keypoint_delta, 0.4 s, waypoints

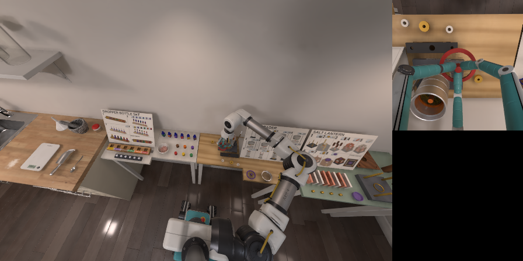R 197 863 459, 0 100 1, -79 -1 61, 7, tips 0 -9 198, 10 6 199, -8 5 199. Base. Camera 1876, 0 82 57, 100 0 0

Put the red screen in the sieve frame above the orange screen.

R556457550497500501509500493t500510496i486491494m515492494 B500500500
